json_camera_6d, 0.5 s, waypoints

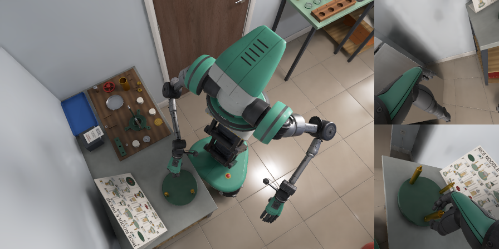R -54 278 1544, 4 37 93, -30 89 -35, 24, tips 15 27 124, 24 66 125, 6 66 125, -10 40 66, -21 39 60. L 437 458 1401, 6 38 92, 51 -81 30, 96, tips 15 12 123, 21 -106 124, 4 -106 125, -13 -107 122, -28 -104 102. Base. Camera 1609, -5 -39 -92
{"right": {"position": [-0.054, 0.278, 1.544], "rotation": [0.952, 0.269, -0.146, -0.304, 0.888, -0.346], "gripper": 0.024, "thumb": [0.015, 0.027, 0.124], "index": [0.024, 0.066, 0.125], "middle": [0.006, 0.066, 0.125], "ring": [-0.010, 0.040, 0.066], "little": [-0.021, 0.039, 0.060]}, "left": {"position": [0.437, 0.458, 1.401], "rotation": [-0.858, -0.454, 0.241, 0.511, -0.807, 0.297], "gripper": 0.096, "thumb": [0.015, 0.012, 0.123], "index": [0.021, -0.106, 0.124], "middle": [0.004, -0.106, 0.125], "ring": [-0.013, -0.107, 0.122], "little": [-0.028, -0.104, 0.102]}, "base": [0.000, 0.000, 0.000]}

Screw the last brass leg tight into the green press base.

{"right": {"position": [-0.061, 0.277, 1.543], "rotation": [0.798, -0.570, 0.194, 0.600, 0.730, -0.328], "gripper": 0.024, "thumb": [0.016, 0.028, 0.124], "index": [0.024, 0.067, 0.125], "middle": [0.006, 0.067, 0.126], "ring": [-0.010, 0.040, 0.066], "little": [-0.021, 0.039, 0.060]}, "left": {"position": [0.436, 0.458, 1.400], "rotation": [-0.858, -0.454, 0.241, 0.511, -0.807, 0.296], "gripper": 0.096, "thumb": [0.015, 0.012, 0.123], "index": [0.021, -0.106, 0.124], "middle": [0.004, -0.106, 0.125], "ring": [-0.013, -0.107, 0.122], "little": [-0.028, -0.104, 0.102]}, "base": [0.000, 0.000, 0.000]}
